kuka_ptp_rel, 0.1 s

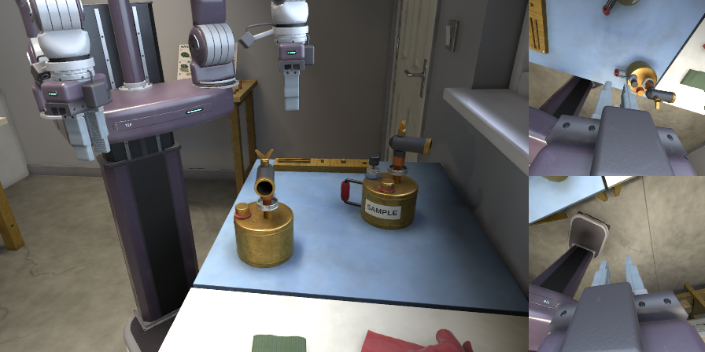R joints 5 -14 40 114 0 40 -39, 326 -211 273, 1 0 -100, 57 -82 1, 30. L joints -1 3 28 102 0 48 53, 399 180 295, -1 0 -100, 79 -61 0, 20. Torso joints 795. Base. Camera 997 -321 486, -74 52 -42, 59 80 -5

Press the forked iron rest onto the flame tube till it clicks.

END
